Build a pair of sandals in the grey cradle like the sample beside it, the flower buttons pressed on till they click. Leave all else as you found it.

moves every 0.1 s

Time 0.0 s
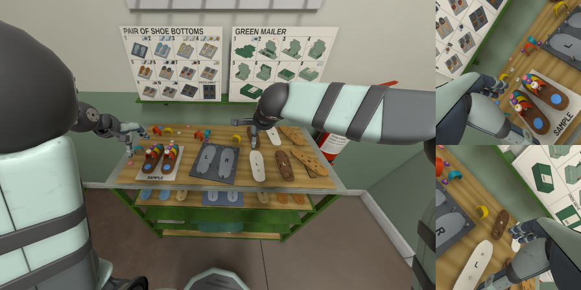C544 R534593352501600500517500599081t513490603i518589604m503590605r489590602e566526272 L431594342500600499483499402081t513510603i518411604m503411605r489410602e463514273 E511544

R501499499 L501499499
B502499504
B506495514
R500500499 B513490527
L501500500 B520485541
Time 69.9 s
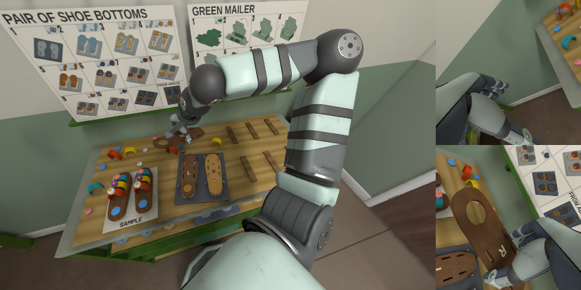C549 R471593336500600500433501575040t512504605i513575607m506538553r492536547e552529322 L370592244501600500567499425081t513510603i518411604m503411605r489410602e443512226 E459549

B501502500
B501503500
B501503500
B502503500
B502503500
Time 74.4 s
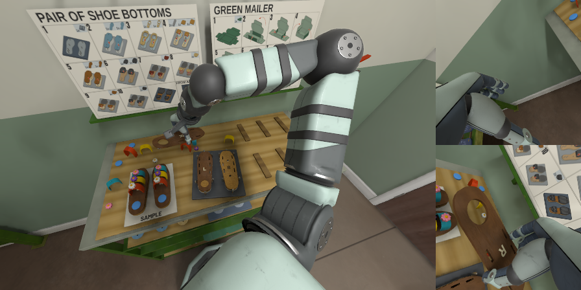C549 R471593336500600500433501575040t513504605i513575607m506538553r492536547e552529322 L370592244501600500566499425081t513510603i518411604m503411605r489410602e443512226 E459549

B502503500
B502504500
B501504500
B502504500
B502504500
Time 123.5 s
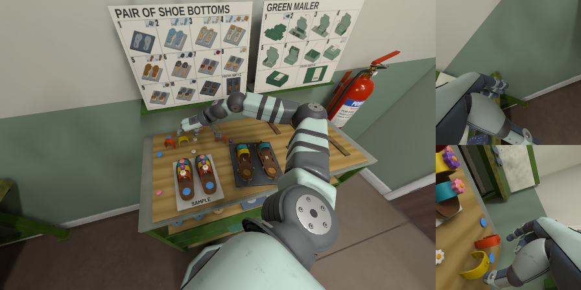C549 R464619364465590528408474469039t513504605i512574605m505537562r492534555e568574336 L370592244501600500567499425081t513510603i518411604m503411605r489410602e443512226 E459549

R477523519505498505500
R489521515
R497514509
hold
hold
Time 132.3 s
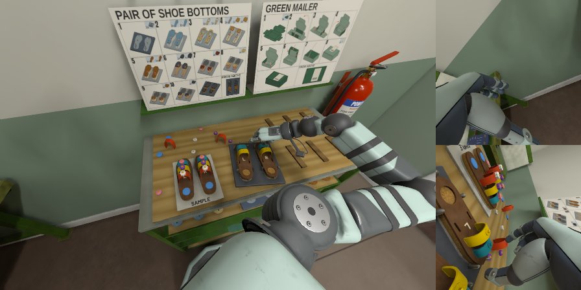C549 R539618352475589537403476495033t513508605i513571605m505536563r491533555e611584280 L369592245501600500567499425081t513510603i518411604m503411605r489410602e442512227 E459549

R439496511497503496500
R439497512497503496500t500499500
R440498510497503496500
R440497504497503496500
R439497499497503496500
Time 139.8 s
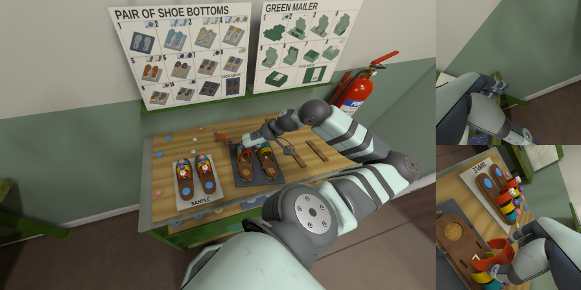C549 R530621340497598522400499491024t513514604i512563605m505538552r492535547e607582297 L369592245501600500567499425081t513510603i518411604m503411605r489410602e442512227 E459549

R499514499
hold
hold
hold
hold
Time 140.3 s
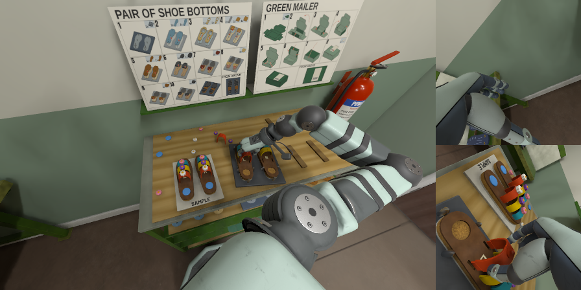C549 R530624340497598522400499491024t513514604i512563605m505538552r492535547e607582295 L370592244501600500567499425081t513510603i518411604m503411605r489410602e442512226 E459549

hold
R499499499
hold
hold
hold
R500501499500500501500
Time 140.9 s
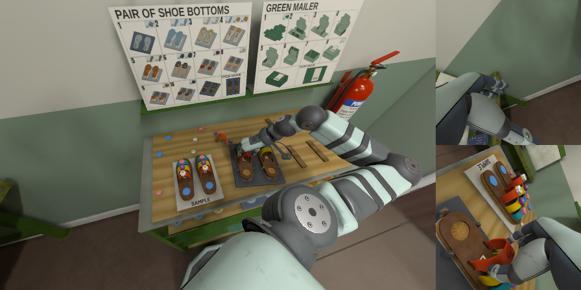C549 R530624340497598521400499491024t513514604i512563605m505538552r492535547e607582296 L370592245501600500566499425081t513510603i518411604m503411605r489410602e442512226 E459549

R500504500499499501500
R500507499
R500508498
R500508498
R500507499
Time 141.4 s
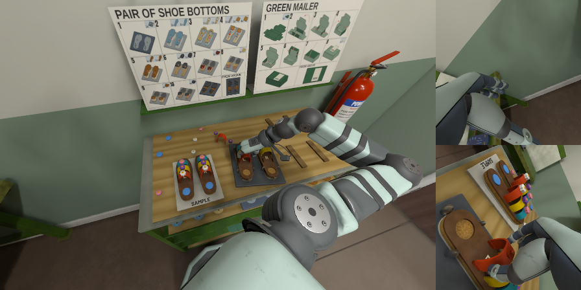C549 R530628340496598520401498490024t513514604i512563605m505538552r492535547e607582295 L370592245501600500566499425081t513510603i518411604m503411605r489410602e442512226 E459549

R501507498
R502508498
hold
hold
hold
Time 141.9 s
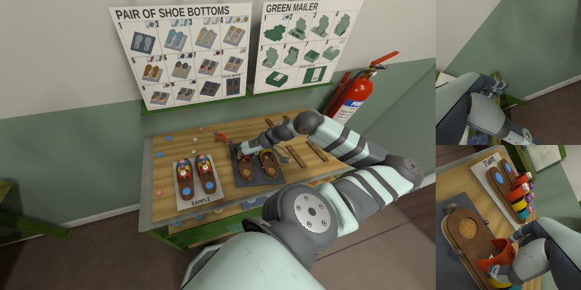C549 R530630340496598521401498490024t512514604i512563605m505538552r492535547e608583295 L370592245501600500567499425081t513510603i518411604m503411605r489410602e442512227 E459549

R500500499t501513498i503486497r500501500
R499497499t500504500i501495500r500501500
R499497499t500499500i500501500r500499500
R500497499r500499500
Ri499501500
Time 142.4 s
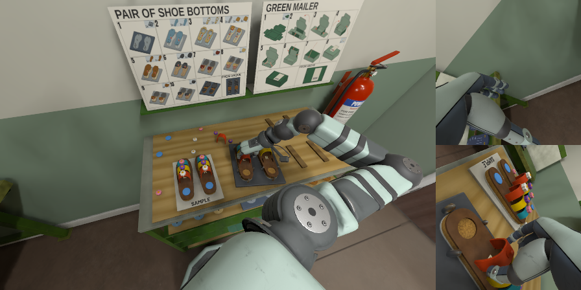C549 R530629340496598520401498490027t512512604i512565606m505538552r492535547e607582295 L370592245501600500566499425081t513510603i518411604m503411605r489410602e442512226 E459549

Rt500499500i500501500
Rt500497500i500503500
Rt500494500i500505500m500499503r500500502
Rt500496500m500499505r500499505
Rt500499500i500503500r500498505
Rm500500505r500499505
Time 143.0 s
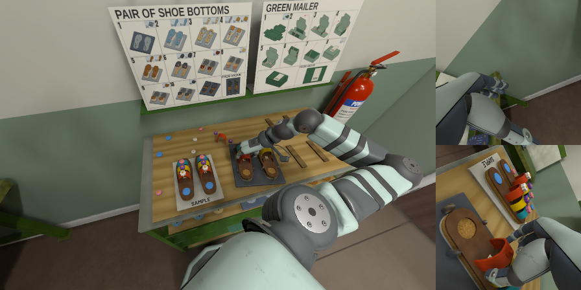C549 R530629340496598520401498490033t512508604i512570606m505537556r492534551e607582295 L370592245501600500567499425081t513510603i518411604m503411605r489410602e442512226 E459549

R500493498i501500500m500500505r500500504
R499486500500501500500t501499500i501502500
R493481508498503500500m500499503
R485479518497505500500
R474484530495509499500t500499500m500500501
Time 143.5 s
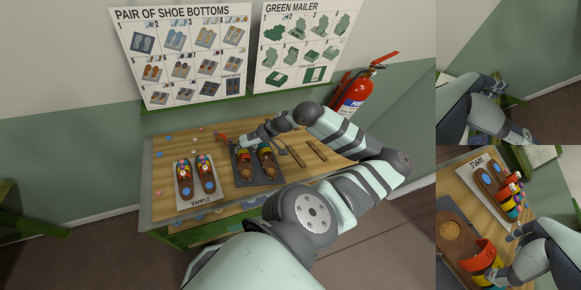C549 R528623343497598519400498493034t513508604i513572606m505537562r492534555e605581302 L369592245501600500567499425081t513510603i518411604m503411605r489410602e442512227 E459549

R466492539493513499500
R462498544492515500500
R464501545492515501500
R470506541493513501500
R477511536495511501500
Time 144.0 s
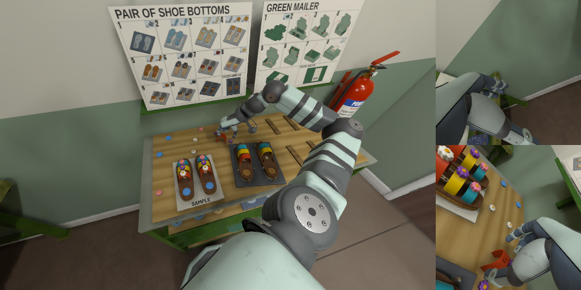C549 R509621366500600504402499519035t513507604i513572606m505537562r492534555e587576324 L370592244501600500567499425081t513510603i518411604m503411605r489410602e443512226 E459549

R486514527497507501500
R493513518
R498508508
hold
hold
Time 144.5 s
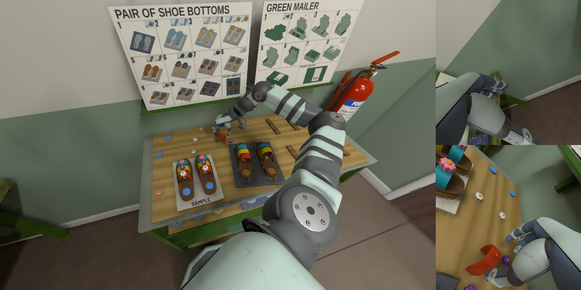C549 R505627375499600501403499525035t513507604i513572606m505537562r492534555e581576329 L370592244501600500567499425081t513510603i518411604m503411605r489410602e443512226 E459549

hold
hold
hold
R500506499
R500513499
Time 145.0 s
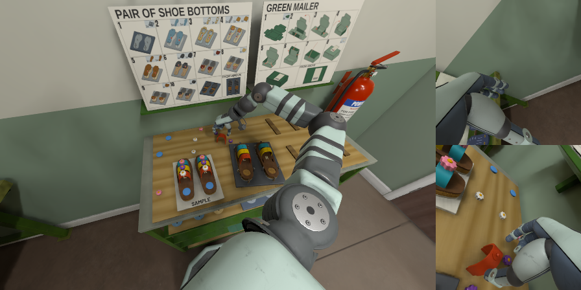C549 R505628375499600501403499525035t513507604i513572606m505537562r492534555e581577329 L370592244501600500566499425081t513510603i518411604m503411605r489410602e443512226 E459549

R500517498
R500516498
R500509499
R500503499
hold
Rt500502500i500499500
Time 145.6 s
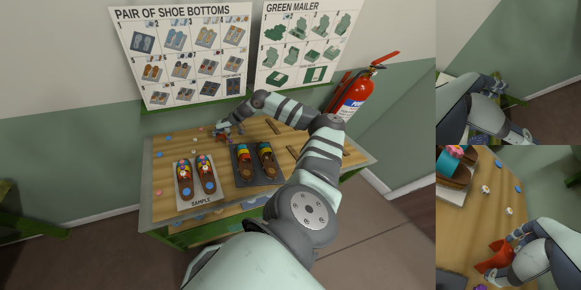C549 R505634375499600501403499525035t513507604i513572606m505537562r492534555e582578328 L370592244501600500566499425081t513510603i518411604m503411605r489410602e443512226 E459549

Rt500505500i500496500
hold
Rt500505500i500496500
Rt500504500i500495500
Rt500504500i500495500
Rt500504500i500495500
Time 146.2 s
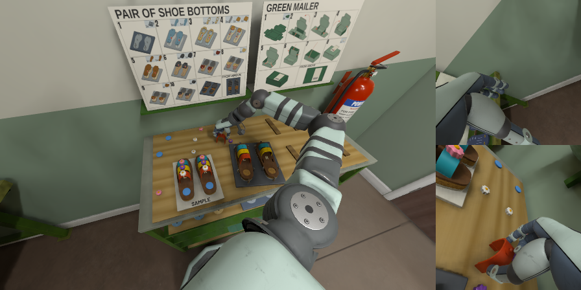C549 R505634375499600501403499525026t513513604i513566606m505537562r492534555e582578329 L370592244501600500567499425081t513510603i518411604m503411605r489410602e443512226 E459549

Rt500502500
Rt500509499i500491499m500500498r500500499
Rt501516497i502485497m500500497r500500497
Rt501517496i502484496
Rt501519496i502482496m500500497
Rm500500497r500500498
Rr500500498
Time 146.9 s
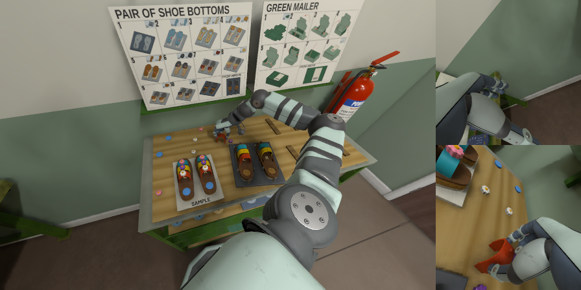C549 R505634375499600501403499525023t513515604i513564605m506537558r492534552e582578329 L370592244501600500566499425081t513510603i518411604m503411605r489410602e443512226 E459549

Rm500500497r500500498
R500498498
R500493497m500500498r500500498
R500486496m500500498
R502475492501499499500
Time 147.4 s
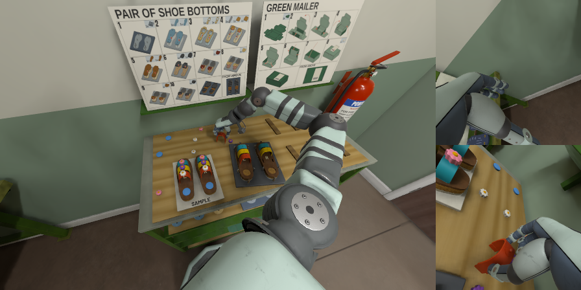C549 R505630374499600501403499525023t513515604i513564605m506537554r492534549e582577328 L370592244501600500566499425081t513510603i518411604m503411605r489410602e443512226 E459549

R505466486500498499500m500501498r500501498
R514460478500495500500
R526461472500492500500
R540473469500491500500
R550488468499491500500r500501499
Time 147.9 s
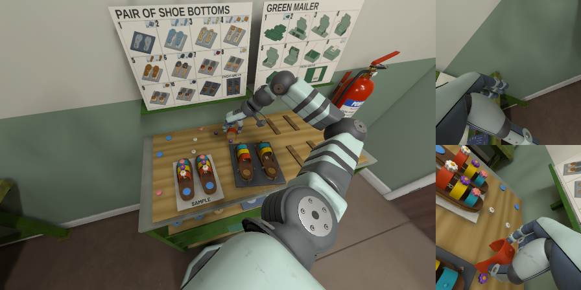C549 R519614362499600502401499513023t513515604i513564605m506538553r492535547e590576322 L370592244501600500567499425081t513510603i518411604m503411605r489410602e443512226 E459549

R555497468499490500500e531507465
R556499468500490500500e530502461
R556500468500491500500e528493456
R554501470500491500500e523482455
R548510473500492499500e517475457
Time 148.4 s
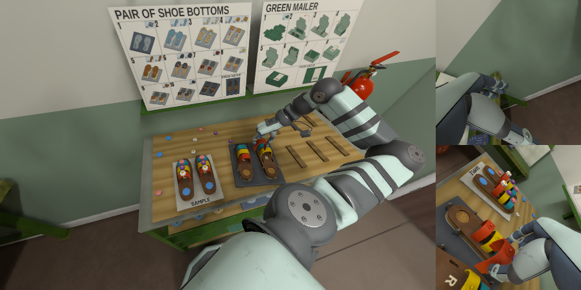C549 R547615346499600502400499496023t513515604i513564605m506538553r492536546e605575300 L369592244501600500566499425081t513510603i518411604m503411605r489410602e442512226 E459549

R538519479500493499500e511473464
R521523488e504480479
R508522495e500490492
R501514499e500496498
R500504499500500500500
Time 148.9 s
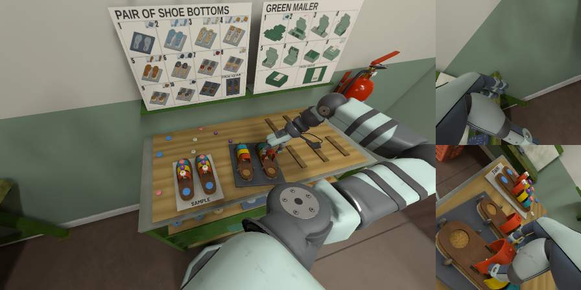C549 R555624342499600501400499492023t513515604i513564605m506538553r492536546e608567289 L369592245501600499566499425081t513510603i518411604m503411605r489410602e442512226 E459549

hold
hold
hold
hold
R500503499
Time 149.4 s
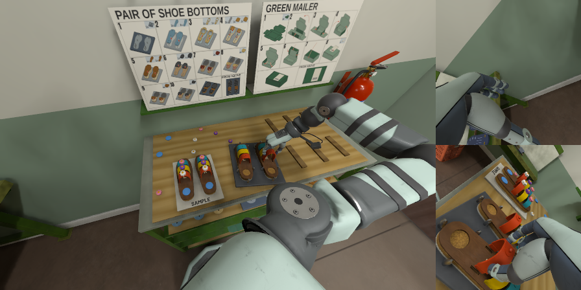C549 R555624342499600501400499492023t513515604i513564605m506538553r492536546e608566289 L369592245501600500567499425081t513510603i518411604m503411605r489410602e442512226 E459549

R500506499499500500500
R500507499
R500507499
R500507499
R500507498
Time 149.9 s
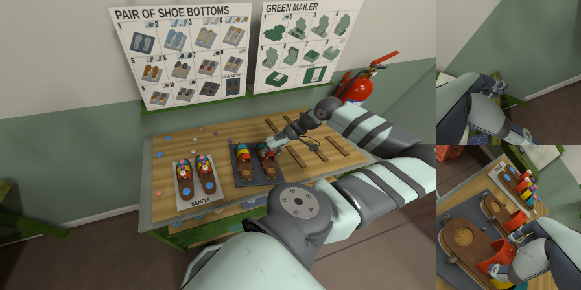C549 R556628342499600500400499492024t513515604i513564605m506538553r492536546e608567290 L369592245501600500566499425081t513510603i518411604m503411605r489410602e442512226 E459549

R501507498
R501507498
R501506498
hold
hold
R500500499t502514498i502486498
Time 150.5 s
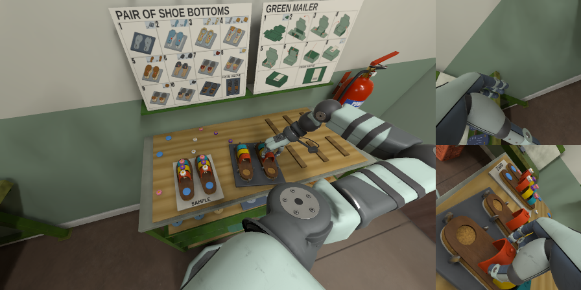C549 R556630343499600501400499492024t512515604i512564605m506538553r492536546e609568290 L369592245501600500567499425081t513510603i518411604m503411605r489410602e442512227 E459549

R500497499t500505500i500495500
R500497499t500499500i500501500
hold
Rt500499500i500501500
Rt500499500
Rt500497500i500503500
Rt500496500i500503500
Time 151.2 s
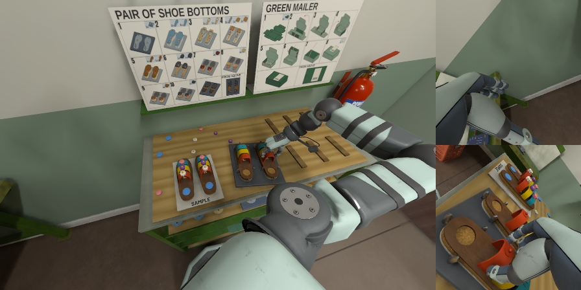C549 R556629342499600500400499492028t512512605i512566606m506538553r492536546e608567290 L369592245501600500566499425081t513510603i518411604m503411605r489410602e442512226 E459549

Rt500497500m500500501r500500501
Rm500499503r500499503
Rt500497500i500504500
Rt500492500i500510500m500499504r500499503
Rt500485500i500516499m500500505r500499504
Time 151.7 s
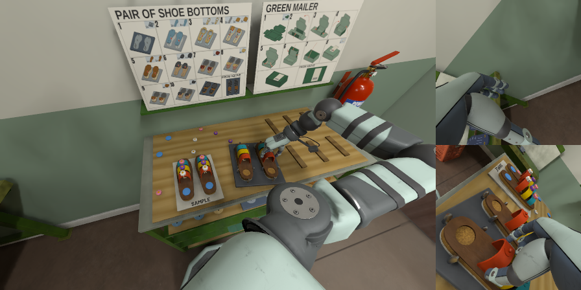C549 R556629342499600500400499492033t512508605i512571606m505537556r492535549e608567290 L369592244501600500567499425081t513510603i518411604m503411605r489410602e442512226 E459549

Rt500483499i500516498m500500505r500499505
Ri501511498m500500505r500499505
hold
hold
Rt500499500
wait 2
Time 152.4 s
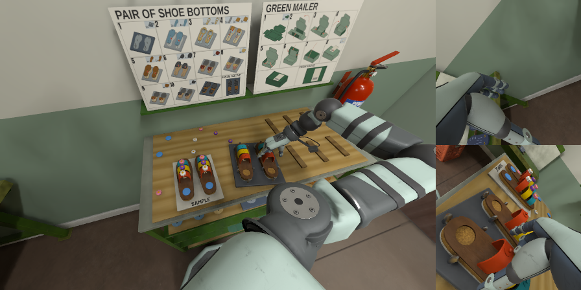C549 R556629342499600500400499492060t512490603i513589604m505537562r492534555e608567290 L369592244501600500567499425081t513510603i518411604m503411605r489410602e442512226 E459549

R499491499
R497482499t500503501i499494502
R488474501500502500500t500506501i499490499
R475472505500505500500t501509499i500488494
R458483510500509500500t500510494i500488489
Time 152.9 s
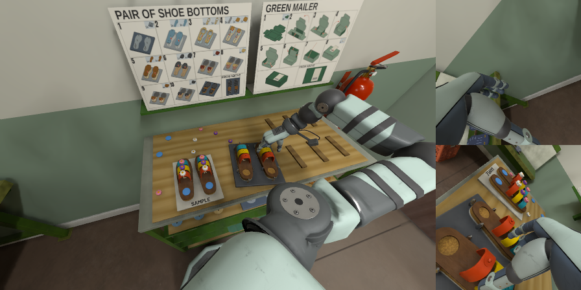C549 R550620344499600500400499495049t512496605i512578604m505537562r492534555e608567292 L369592245501600500567499425081t513510603i518411604m503411605r489410602e442512227 E459549

R444497513500514500500t500511489i500491488
R438505515500516500500t500511488i501491492
R437506515500517500500t500510491i500497496
R437507514501517500500t500504495i500497499
R438507514501517501500t500503498i500498500
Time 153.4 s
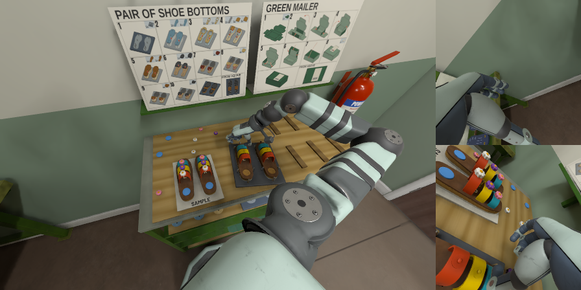C549 R519621351500600500403500523028t513511591i513567592m505537562r492534555e598574311 L370592244501600500566499425081t513510603i518411604m503411605r489410602e442512226 E459549

R438507514500517501500t500502499i500499500
R438507514500518500500t500505499i500497499m500500499
R438507514501518500500t500501500i500499500m499500500e442516543
R438507514501517500500t500502500i500497499
R438508514501517500500t501499500i500501500
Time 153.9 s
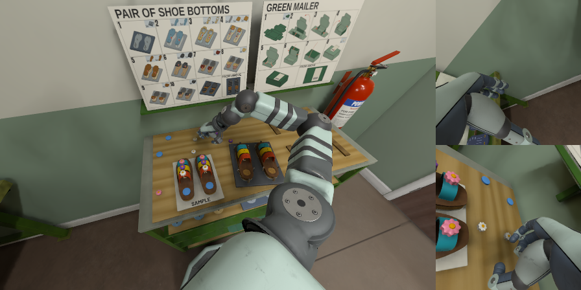C549 R486625359499600500415499552024t513514590i513564591m505537562r492534555e572581334 L370592244501600500567499425081t513510603i518411604m503411605r489410602e443512226 E459549

R437507514501517500500i500501500e431497525
R438507513501517500500m501500500e431487517
R438506515501517500500e429485510
R439508516501517500500
R441511517501516500500
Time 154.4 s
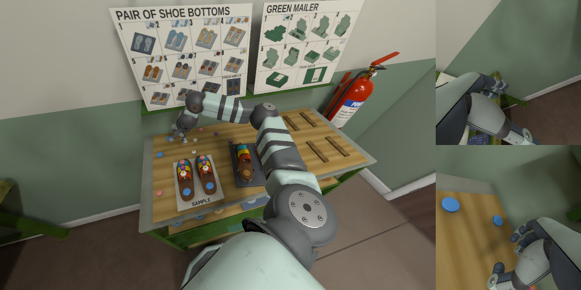C549 R456629367500600501432499574025t514514590i513565591m505537562r492534555e535578342 L370592244501600500567499425081t513510603i518411604m503411605r489410602e443512226 E459549

R450518520501513500500
R464525522501510501500
R481526520
R493520516501502500500
R500511509
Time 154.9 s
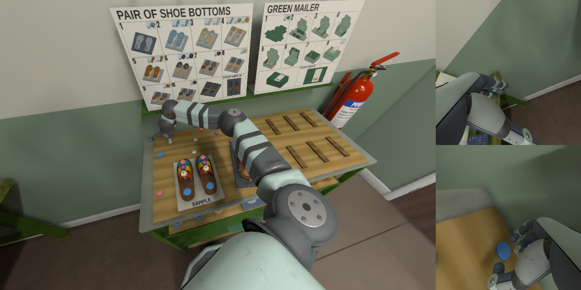C549 R436641377500600501447499585025t514514590i513565591m506537562r492534555e514581338 L370593244501600500567499425081t513510603i518411604m503411605r489410602e443512226 E459549

hold
R502500500
hold
hold
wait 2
R502499499
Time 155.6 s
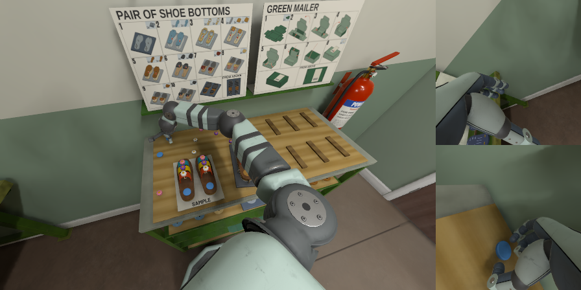C549 R436642378500600502447498585025t514514590i513565591m506537562r492534555e514581338 L370593244501600500566499425081t513510603i518411604m503411605r489410602e443512226 E459549

hold
hold
hold
R499503503
R499506508
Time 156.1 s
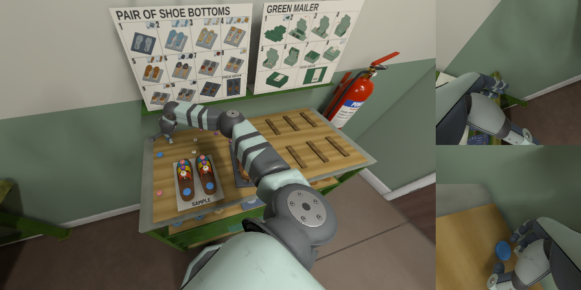C549 R436643379500600502447498585025t514514590i513565591m506537562r492534555e513582338 L370593244501600500567499425081t513510603i518411604m503411605r489410602e443512226 E459549

R499509507
R500510504500500501500
R501507501
hold
hold
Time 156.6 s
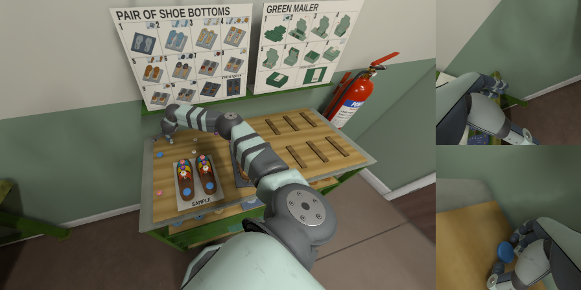C549 R435646381499600502447498585025t514514590i513565591m506537562r492534555e512583337 L370593244501600500567499425081t513510603i518411604m503411605r489410602e443512226 E459549

Ri500499500
Rt500504500i500495500
hold
hold
Ri500495501
R502501499t500502501
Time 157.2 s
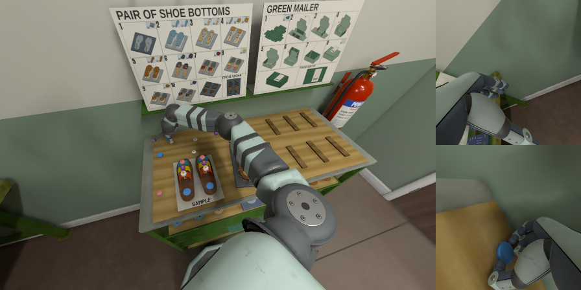C549 R435646382499600502447498585019t514517590i514560591m506537562r492534555e512583337 L370593244501600500566499425081t513510603i518411604m503411605r489410602e443512226 E459549

Ri500495501
Rt501503500i501495500
R502502498t501504500i501495500
Rt500500499i500499499
Rt499501499i500498499m500500498r500500498
Rt499502499i500497499m500500497
Rt500502500r500500497
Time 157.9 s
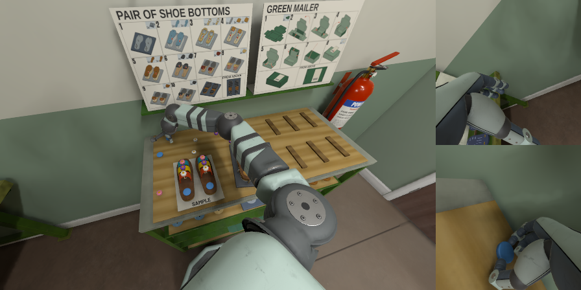C549 R435646382499600502447498585016t514519590i514558591m506537561r492534554e512583337 L370593244501600500567499425081t513510603i518411604m503411605r489410602e443512226 E459549

Rm500500497
hold
R502500498r500501499
R502496496e500502500
R503489493e503499502
R505480485500499500500e508494504
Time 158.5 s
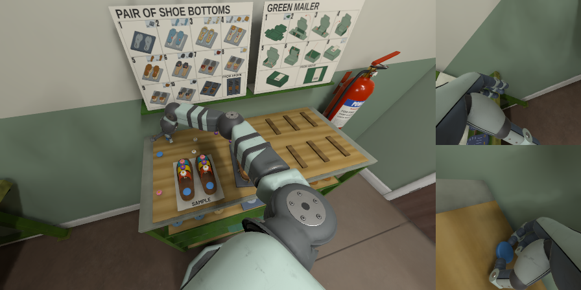C549 R436645381500600502447498585015t514520591i514558592m506537558r492535552e513583337 L370592244501600500567499425081t513510603i518411604m503411605r489410602e444512226 E459549

R508473474500496500500
R516468464499492500500
R525467459499487500500
R537473462500484500500
R549482467500482500500
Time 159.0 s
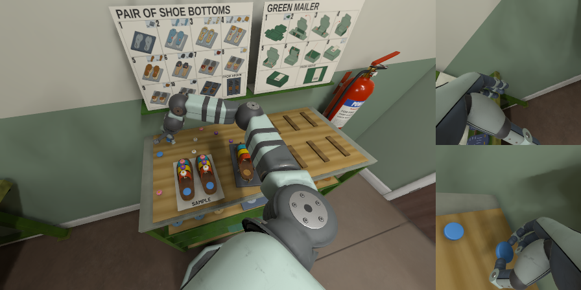C549 R446629363499600502433498574015t514520591i514558592m506537558r492535551e530576342 L370592244501600500566499425081t513510603i518411604m503411605r489410602e444512226 E459549

R556488471499482500500
R559492473499482499500
R560493473499481499500
R559493474499481500500
R560492479499480500500
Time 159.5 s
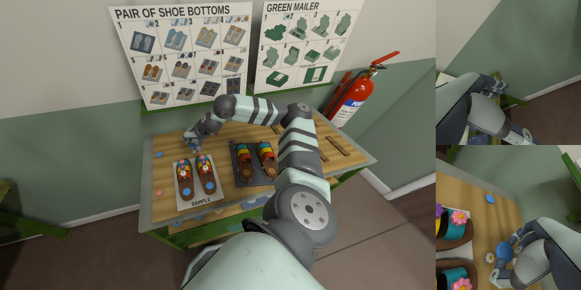C549 R477625350499600502412498548015t514520591i514558592m506537558r492535551e565575337 L370592244501600500566499425081t513510603i518411604m503411605r489410602e443512226 E459549

R562492484499480500500
R564492491499480500500
R564492495500480500500
R562492492500481500500
R560494485500482500500
